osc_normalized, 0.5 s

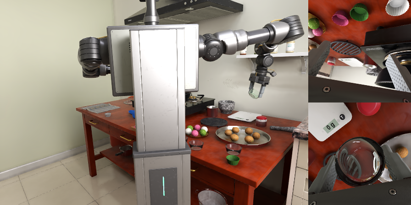R 328 -660 216, 13 12 -98, -96 -23 -15, 69. L 477 -54 179, -1 -64 -77, 100 -2 0, 92. Base. Camera -813 74 451, 97 -8 -21, -9 -100 -4

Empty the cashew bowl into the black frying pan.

[-0.023, -0.657, -0.353, -0.540, -0.142, 0.170, -0.18, 0.000, 0.000, 0.000, 0.000, 0.000, 0.000, -0.67, 0.000, 0.000, 0.000]
